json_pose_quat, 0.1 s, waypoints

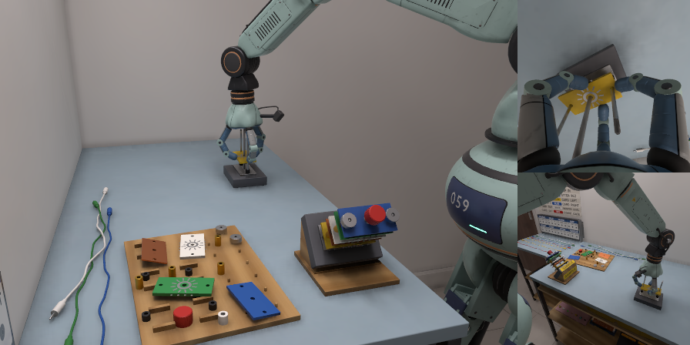R 426 -444 64, -5 1 -100, 83 55 -4, 44, tips 0 -33 135, 24 12 133, -27 15 134. Base. Camera 708 654 405, -26 -91 -32, -96 28 0
{"arm": {"position": [0.426, -0.444, 0.064], "rotation": [0.022, -0.474, -0.880, 0.008], "gripper": 0.044, "thumb": [0.000, -0.033, 0.135], "index": [0.024, 0.012, 0.133], "middle": [-0.027, 0.015, 0.134]}, "base": [0.000, 0.000, 0.000]}

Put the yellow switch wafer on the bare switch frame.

{"arm": {"gripper": 0.077, "thumb": [0.000, -0.055, 0.147], "index": [0.050, 0.028, 0.148], "middle": [-0.049, 0.025, 0.147]}}
